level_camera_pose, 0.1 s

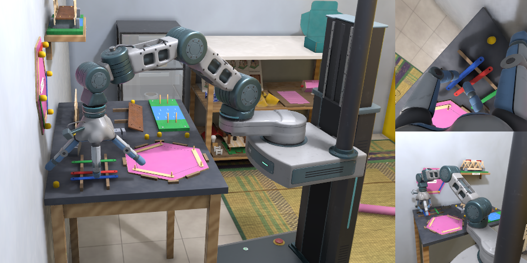R -252 621 1226, 0 100 0, -21 0 98, 19, tips 0 -19 157, 124 0 138, 0 19 158, -124 0 138. Camera 1442, 2 38 93, 100 -4 0
R437655557500600500479500598019t500500500i500500500m500500500r500500500

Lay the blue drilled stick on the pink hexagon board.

R437658557500600500478500598019
